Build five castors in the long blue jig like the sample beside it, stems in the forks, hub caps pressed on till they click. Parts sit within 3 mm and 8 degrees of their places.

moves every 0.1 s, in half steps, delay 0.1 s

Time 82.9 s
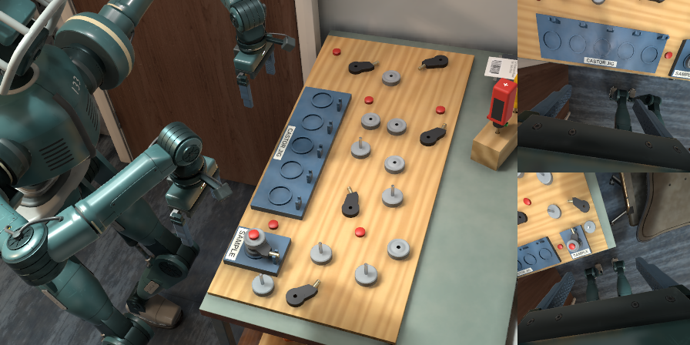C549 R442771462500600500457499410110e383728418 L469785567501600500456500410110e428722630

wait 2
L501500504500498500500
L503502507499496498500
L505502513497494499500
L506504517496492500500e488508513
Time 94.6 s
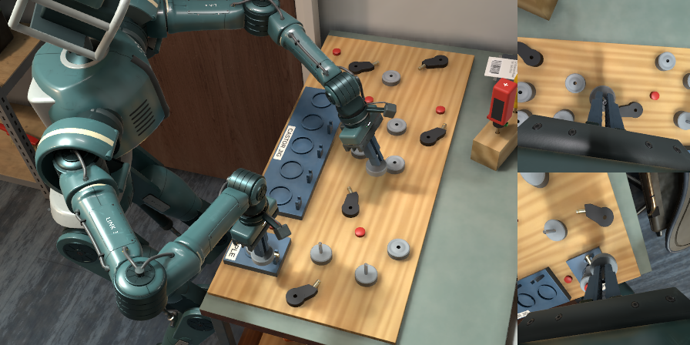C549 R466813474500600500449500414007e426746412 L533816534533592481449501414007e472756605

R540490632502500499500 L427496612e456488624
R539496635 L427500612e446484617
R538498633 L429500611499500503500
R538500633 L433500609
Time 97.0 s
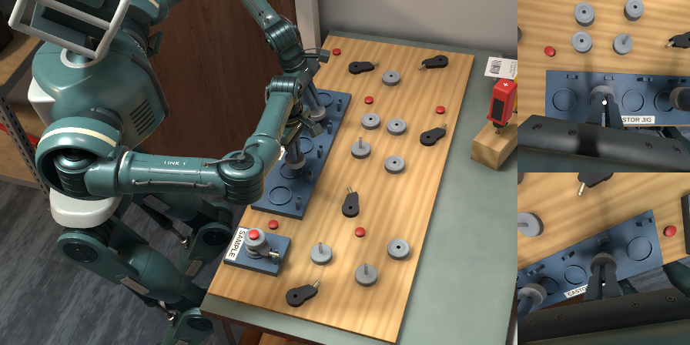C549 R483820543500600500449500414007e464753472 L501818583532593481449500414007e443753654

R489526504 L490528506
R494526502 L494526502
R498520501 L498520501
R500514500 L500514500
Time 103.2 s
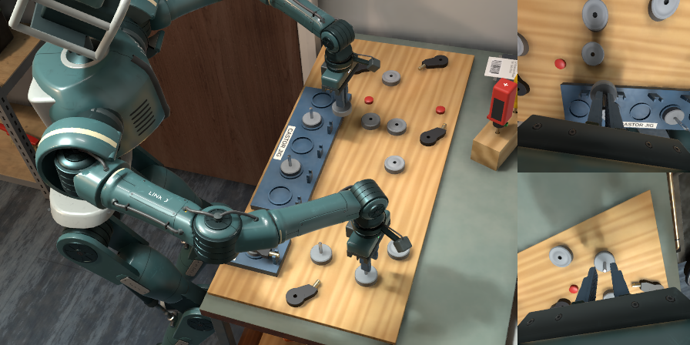C549 R522823466500600500450500413024e453754440 L516817586501600500450500414007e463751633

L468502579
L477500558
L486500535
L494500517
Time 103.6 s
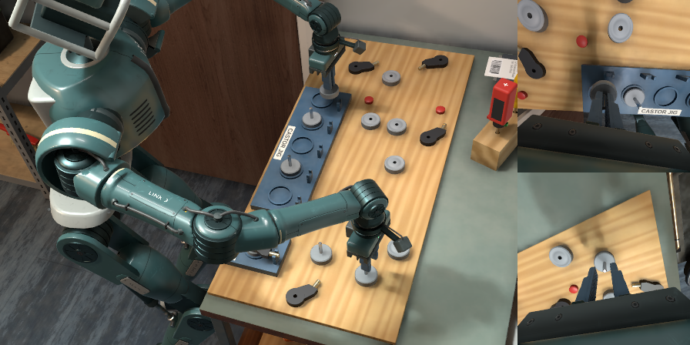C549 R522823466500600500450500413024e453754440 L510817601500600500449500414007e453750646

hold
hold
L491508504
L482516509
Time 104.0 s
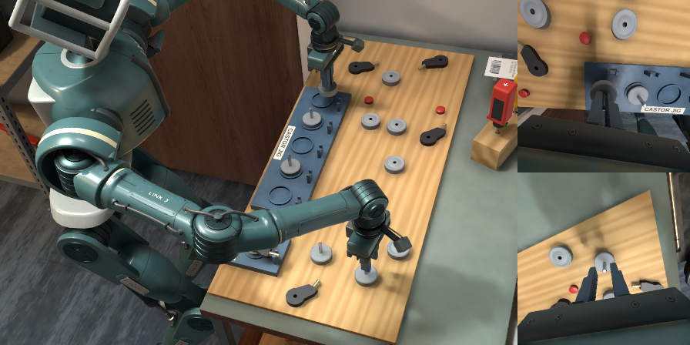C549 R522823466500600500450500413024e453754440 L509817602500600500449500414007e451750647

L479526512
L482528509
L487530505
L494528502
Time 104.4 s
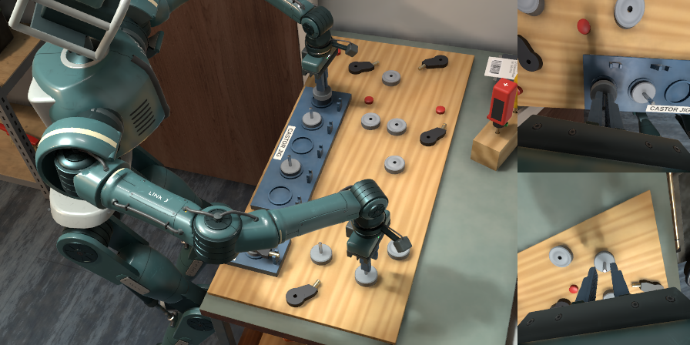C549 R522823466500600500450500413024e453754440 L505823604500600500450500414007e449751650

L498522501
L500516500
L500510500
L500508500
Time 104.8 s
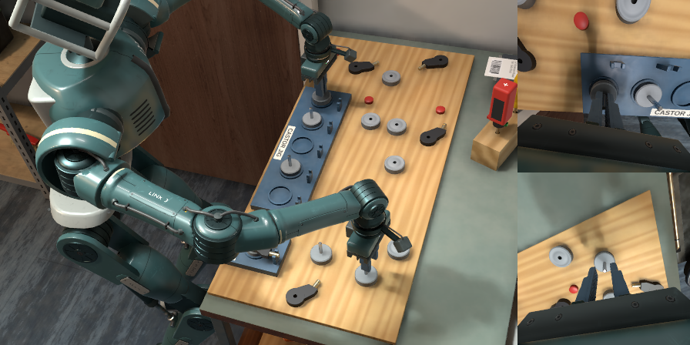C549 R522823466500600500450500413024e453754440 L505827604500600500450500414007e449753650

L500506500
hold
hold
L500502500500500500517
hold
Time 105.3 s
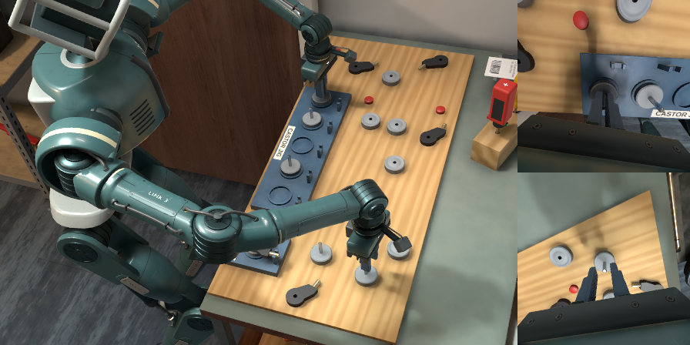C549 R522823466500600500450500413024e453754440 L505828604500600500450500414007e449754650

hold
hold
L500488500
L500466500
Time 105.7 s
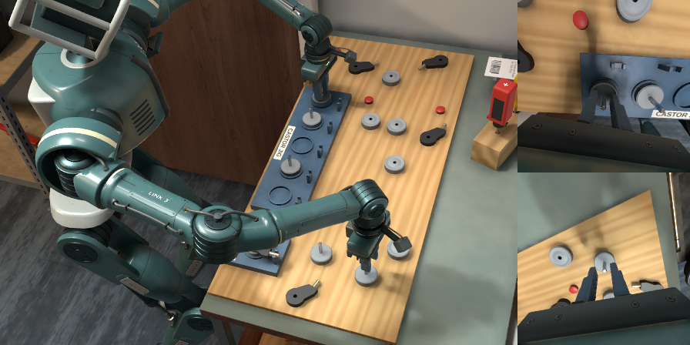C549 R522823466500600500450500413024e453754440 L505828604500600500450500414024e449754650

L503450501
L504446505
L516458520500494500531
L536478544499486498500e499486503
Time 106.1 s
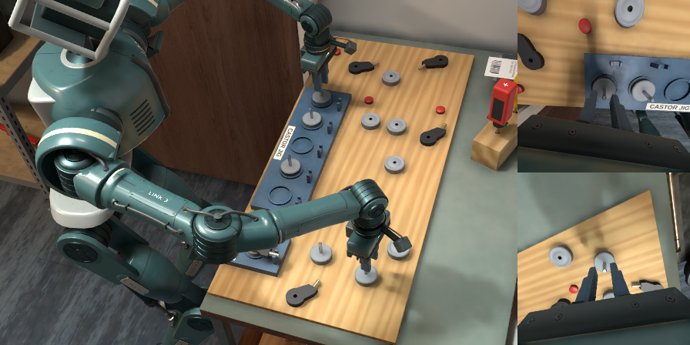C549 R522823466500600500450500413024e453754440 L505819605500600500449500414024e448751651

L554498567499474496500e502494499
L567506586498462494500e505502496
L572512592497454493500e508506493
L574518592499452492500
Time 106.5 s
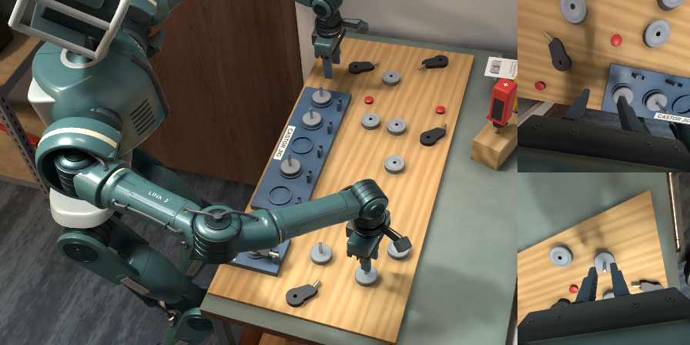C549 R522823466500600500450500413024e453754440 L515817617502600499466500406054e448750651

L566528582500456494500
L551540566500464494500
L534544545502476495500
L518540523503488497500
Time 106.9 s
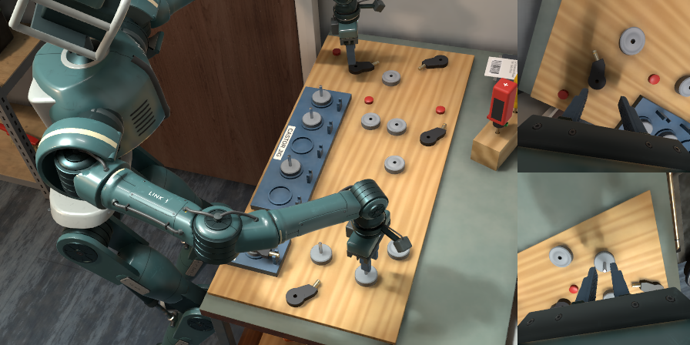C549 R522823466500600500450500413024e453754440 L528823635507600499496499400055e452753646

L509528507501494497500
L503514501
hold
hold
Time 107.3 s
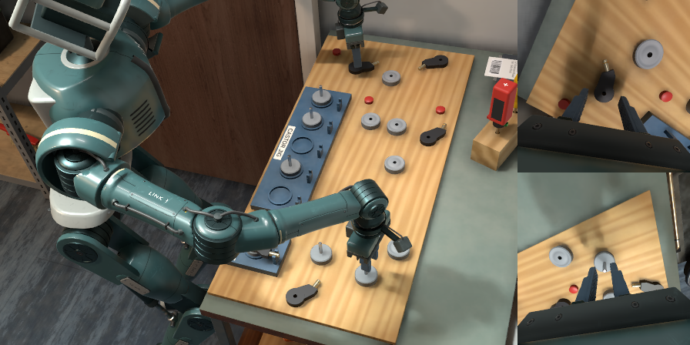C549 R522823466500600500450500413024e453754440 L531829638508600500503500400055e454756644

hold
R493506503
R486514508 L500504500
R487524505 L499518498500494500500
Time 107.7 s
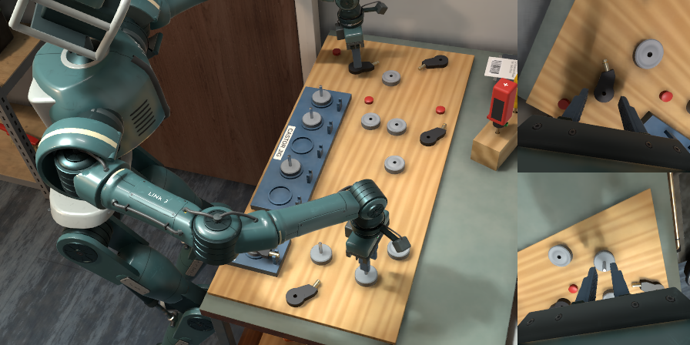C549 R521824466500600500450500413024e453754439 L531829638509600500503500400055e454756644

R496530501 L499536496500488500500
R500534500 L499540498500490500500
R501536502 L502532499
R500526500 L500520500
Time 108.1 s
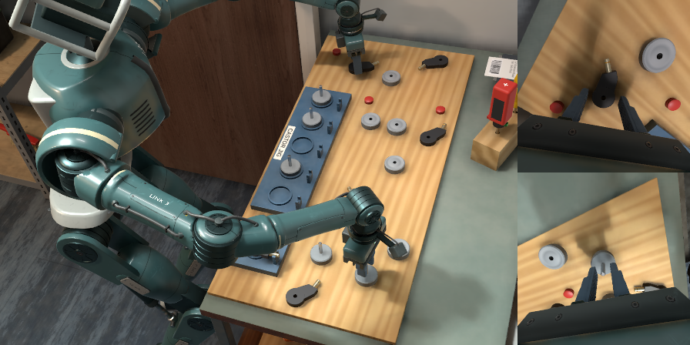C549 R520830467500600500450500413024e453757439 L531835637508600501509500400055e454759643

R500516500500500500476 L500512500500500500460
L500506500500500500460
L500502500500500500460
L500500500500500500460
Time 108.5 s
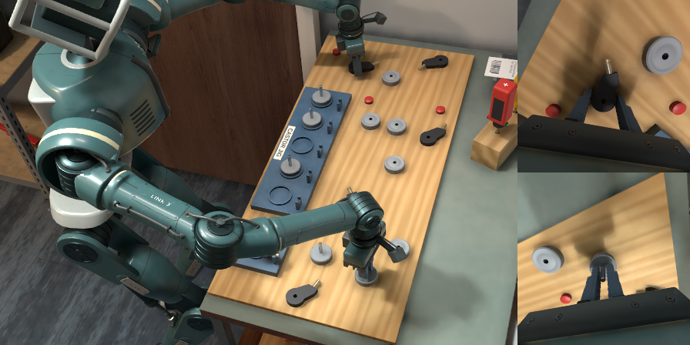C549 R520833467500600500450500413009e453759440 L531838637508600501509500400040e455760641

L500498500500500500490
L500498500500500500490
R500496500 L499494498500500500490
R501478502 L499474496500502500500
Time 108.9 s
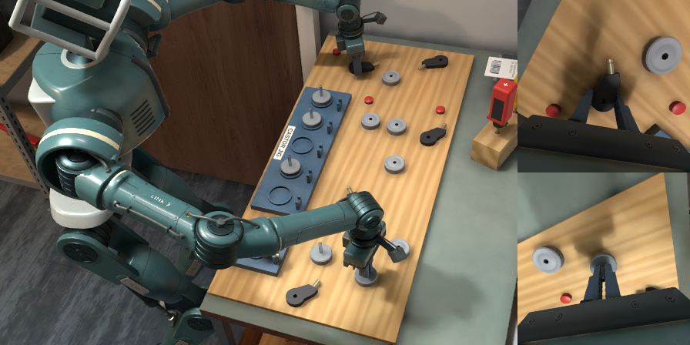C549 R520833467500600500450500413007e453759440 L531838637508600501509500400038e455760642

R496456506 L497448493500506500500e489468517
R483438524 L488430475500516500500
R468434545 L475426452500526500500
R449446569 L460438423500538500500
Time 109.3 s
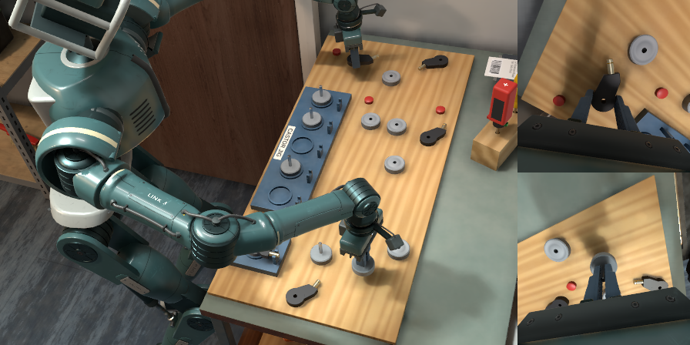C549 R518824470500600500450500414007e452754438 L529826633509600500501500400038e453755645

R437460586e493474488 L449450402498548501500
R429474598e499482498 L443466385499554503500
R425486600e508486510 L438476378499558503500
R427494601503500501500 L437488376498558501500e510494492
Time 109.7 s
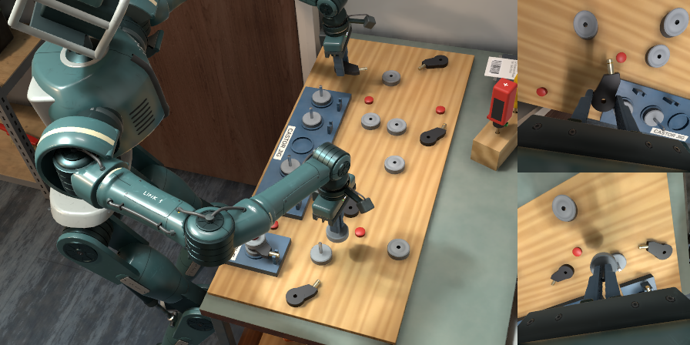C549 R504816488500600499450499413007e451749436 L518817612508600498466500406038e449750649

R427498599 L439494380498554501500e519496482
R427496599 L444496387498546501500e523498476
R430500596 L450500404499536503500e524504474
R438504584 L465500430500522500500e521500477
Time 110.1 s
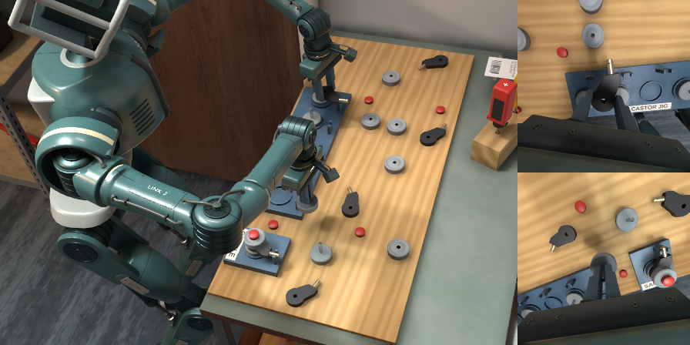C549 R489815508500600500450500413007e455748441 L506815588507600494435500424038e452749647

R449508569 L476500455500512500500
R463510549 L489498476
R476512533
R489510515
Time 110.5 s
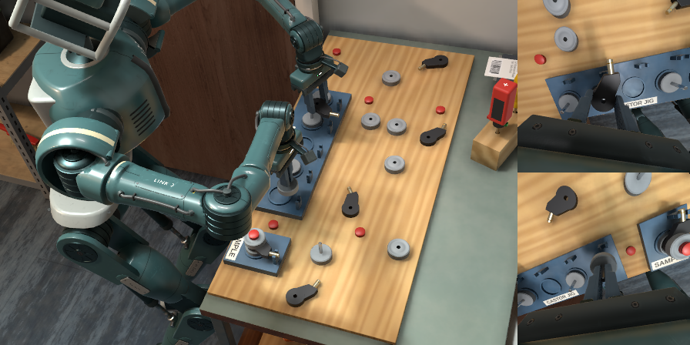C549 R479817521500600500450500414007e459749449 L502815580506600494429500430038e456750643

L500502500
hold
hold
R491508505 L491502510500496500500
R483518511 L481506518500494500500
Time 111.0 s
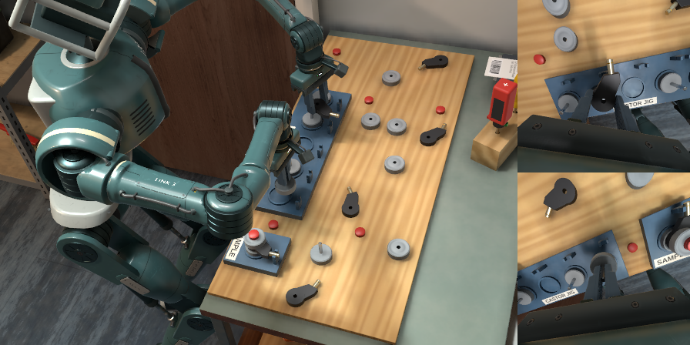C549 R478818522500600500450500413007e459750450 L502815580506600494429500430038e456750643

R478526515 L478510521500494500500
R481528512 L481512518500494500500
R490530506 L490512512
R496530501 L496512506
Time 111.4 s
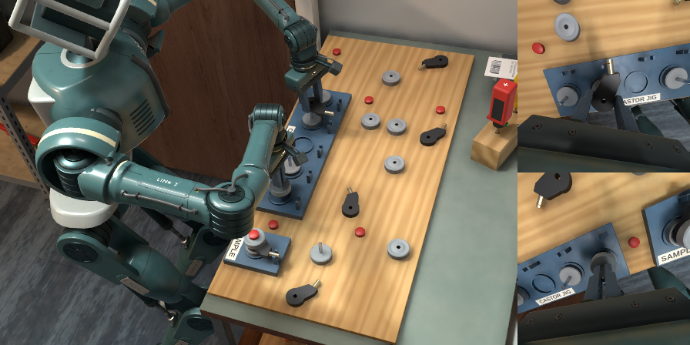C549 R474822524500600500450500413007e459753452 L498817583506600494432500427038e452750647

R500522500 L500512500
R500514500 L500512500
R500510500 L500512500
R500510500 L500510500
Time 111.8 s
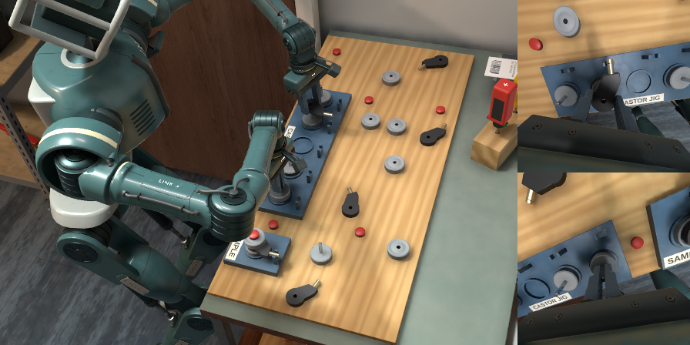C549 R474827525500600500450500414007e459756453 L498820584506600494432500426038e452751647

L500506500
hold
hold
hold
L500514500
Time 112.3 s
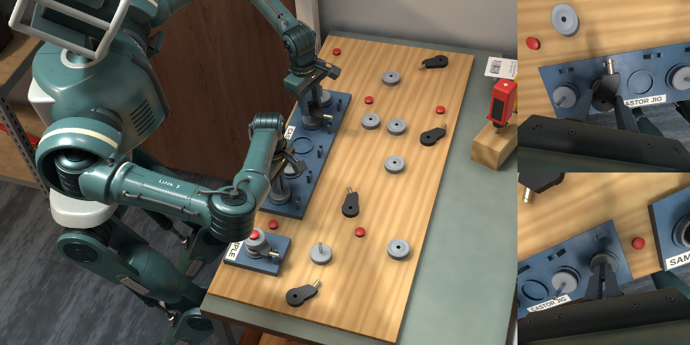C549 R474829525500600500450500414007e459756453 L498821584506600494432500426038e452752647

L500528500
L500532500
L499528498
L500520500
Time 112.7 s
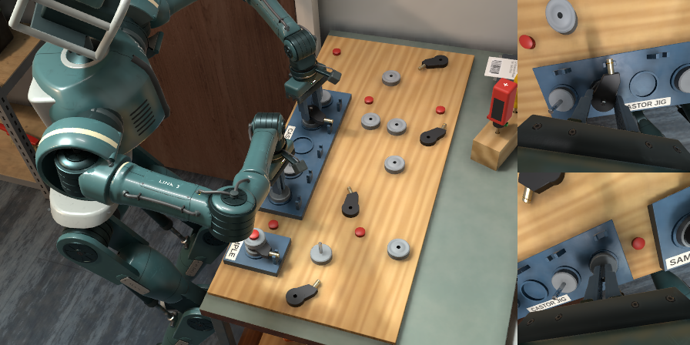C549 R474829525500600500450500414007e459756453 L498826584506600494432500426038e452754646

R500500500500500500517 L500512500500500500517
hold
hold
hold
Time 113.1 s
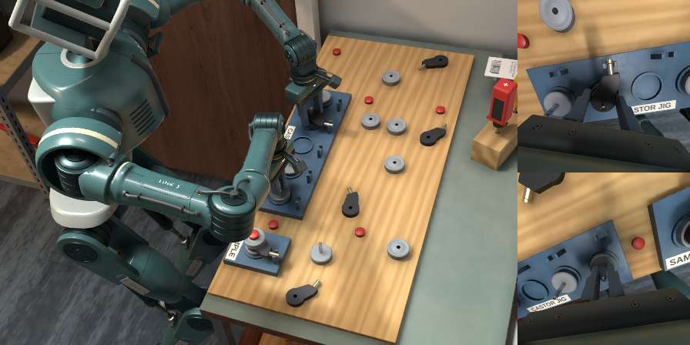C549 R474828525500600500450500414019e459756453 L498829584506600494432500426050e452755646

R498496501 L500496500
R498474501 L500478500
R501450497500500500531 L502460493500496500500
R503444486500498500500 L510462466501478502500
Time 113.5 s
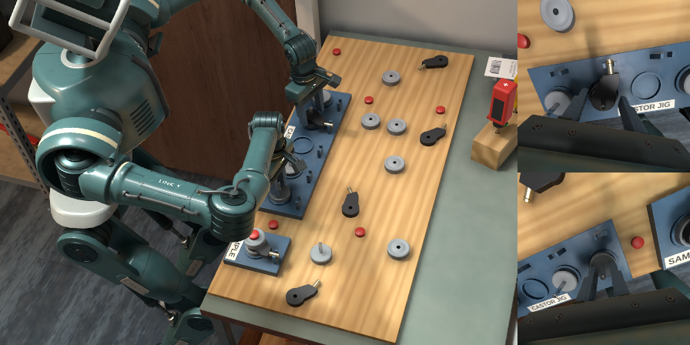C549 R473827525500600500450500413024e459755453 L498827584506600494432500426055e452755646

R505456468500494500500 L518476435504456505500e548490445
R510476432500484500500 L524490412505430507500
R513492394500472500500 L526496400505412509500
R514500370500460500500 L524500396502404512500
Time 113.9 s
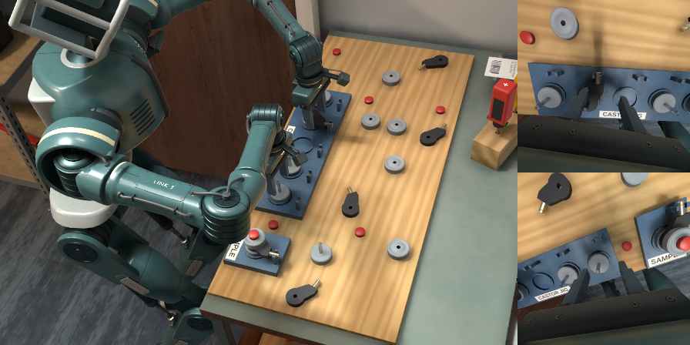C549 R475817518500600500455500411055e457750445 L501821572504600498457500410055e460753636

R516500363498452501500 L524500401501400513500
R518502362498448501500 L524500405500400511500e532508406
R517504361498446501500 L522500408497400510500e525506413
R517512361500448500500 L524498405495402508500e516510419
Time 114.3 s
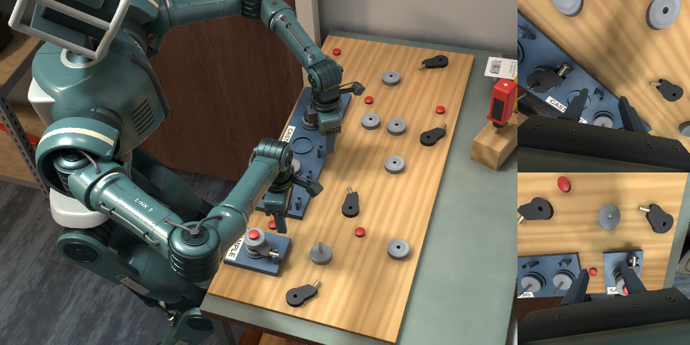C549 R478817490500600500485500401055e443748425 L506821551495600499527500404055e470756615

R517520365497450499500 L524502405490400508500e510516425
R513536384497458499500 L528502399490400506500e505516423
R509546411498468501500 L529506397489404504500e501514420
R507548446498478501500 L528514399490412502500e497514420
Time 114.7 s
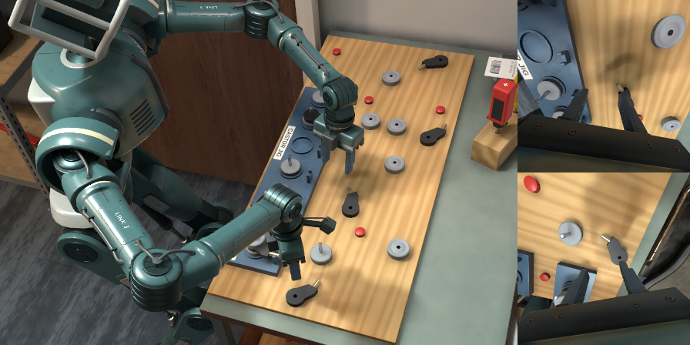C549 R482822463500600500520500402055e428748413 L512821531492599489584500445055e473759598

R505540474500488500500 L528522410489424500500e493516426
R502524493 L521530438493448498500e491516443
R499508498 L512532465496472500500
L506522489497488499500
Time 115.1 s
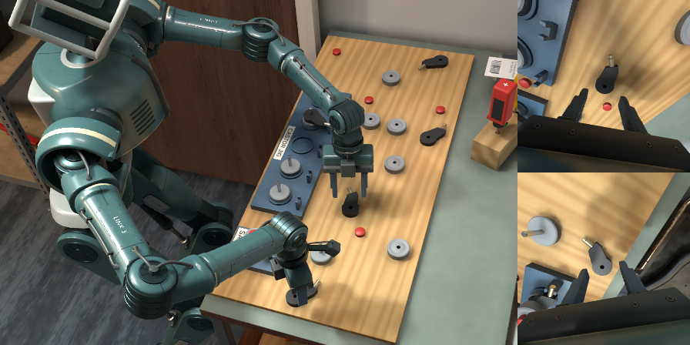C549 R483830455500600500530500405055e426750412 L517826513498598480600501495055e471762582

hold
R500500500 L501500502
hold
R498504501 L500504500
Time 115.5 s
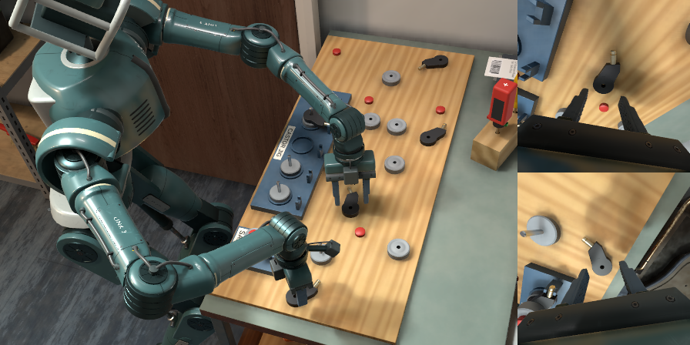C549 R483830455500600500530500405055e426750412 L517828511500598479600500501055e471763580

R493518503 L497520503500496500500
R487532505500502500500 L493536505500492500500
R489536504 L495540504
R496530501 L498532501
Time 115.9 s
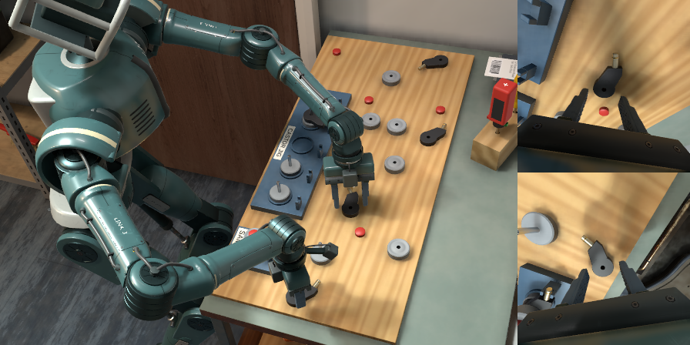C549 R481833456500600500529500404055e426752412 L517832512500598479600500504055e470765581

R500522500 L500520500
R500514500500500500460 L500512500500498500460
R500506500500500500460 L500506500500498500460
R500502500500500500460 L499502498500500500460
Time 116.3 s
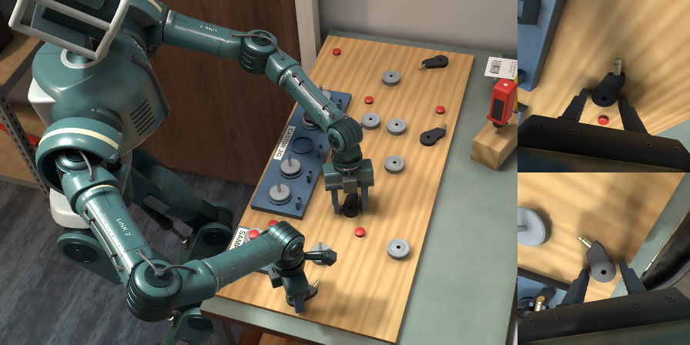C549 R481838456500600500529500404051e427754413 L517837512501598479600500505054e469768580

R500500500500500500460 L500500500500500500460
L500500500500500500490
L500500500500500500490
R500496500 L500496500500502500490
R501476502500502500500 L499474503500504500500
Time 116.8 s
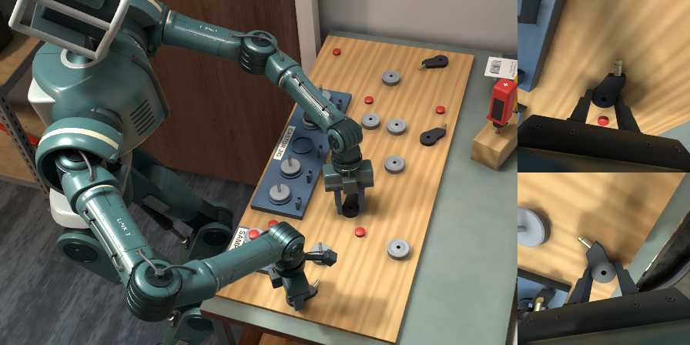C549 R481838456500600500529500404040e427754413 L517838512501598479600500505040e469768580

R500452506500506500500 L499448509500510500500
R501434525500516500500 L498432529500526500500
R503430546500524500500 L496428551500546500500e515460556
R505438573500534500500 L492438585501564502500
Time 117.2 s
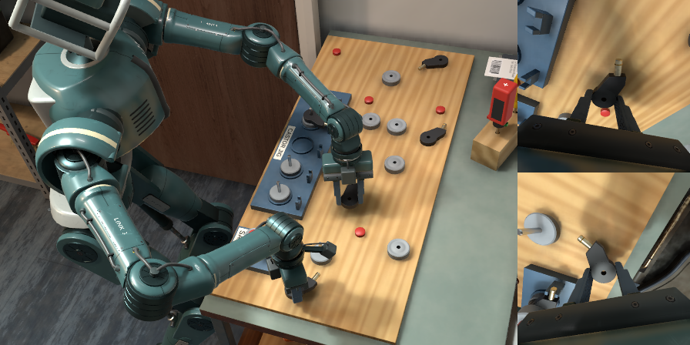C549 R481830458500600500523500403040e426751412 L516828514499598479600500496040e471764585

R506448594500542500500 L488450608501578502500
R505462614500550500500e565490548 L487466623501590502500
R507472624500558500500e576492563 L489474628501598502500
R506484628502562499500e575498572 L489486628501600504500
